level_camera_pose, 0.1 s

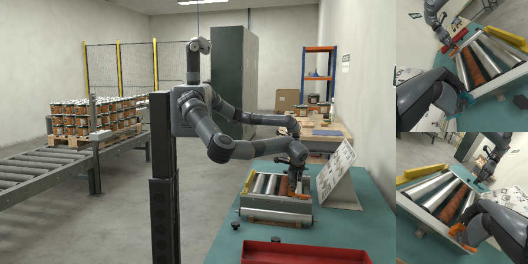R 427 539 1423, 0 100 1, 29 0 96, 13, tips 16 32 124, 25 62 124, 6 62 125, -13 40 59. L 531 525 1780, 5 100 -1, 13 0 99, 12, tips 17 -33 123, 25 -62 124, 6 -62 124, -14 -43 56. Base. Camera 666, 0 19 98, 100 1 0
R607635606500600501529500596013t500500500i500500500m500500500r500500500 L633631695505600499513500599012t500500500i500500500m500500500r500500500 B500500500

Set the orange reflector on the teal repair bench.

R607631606500600500530500595000t502515496i499493498m500491497r500501498 L633641702509600500495500600000t503477491i499512496m500511495r500501501
